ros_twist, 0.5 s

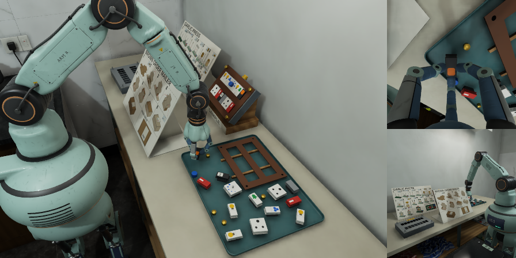R -86 -492 57, 0 0 -100, -90 -44 0, 21, tips 0 -20 145, 16 9 145, -16 9 145. Base. Camera -795 -256 792, 73 -23 -64, -30 -95 0

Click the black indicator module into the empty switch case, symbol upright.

twist: {linear: {x: 0.148, y: -0.133, z: 0.109}, angular: {x: 0.00, y: 0.00, z: 0.54}}
gripper: {position: 0.006}
thumb: {thumb_x: 0.000, thumb_y: 0.000, thumb_z: 0.000}
index: {index_x: 0.000, index_y: -0.002, index_z: 0.000}
middle: {middle_x: 0.002, middle_y: 0.000, middle_z: -0.002}
cmd_vel: {linear: {x: 0.000, y: 0.000}, angular: {z: 0.000}}
